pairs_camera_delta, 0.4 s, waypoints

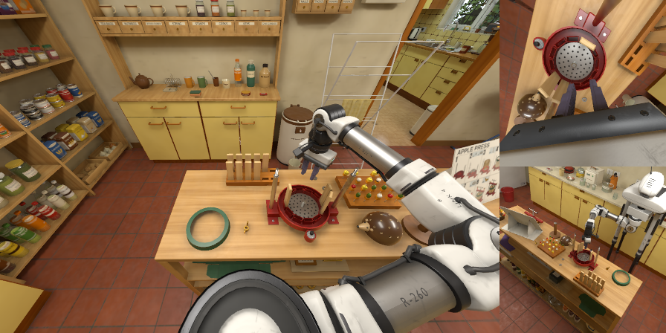R 216 27 614, 0 72 70, -68 -51 53, 27. Base. Head 0 44. Camera 666, 0 -72 -69

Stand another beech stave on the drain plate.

position x=-109 y=-59 z=+65 rotation rx=+0.1 ry=+18.4 rz=+18.2 | base forward=+0 left=+0 turn_left=+0.0
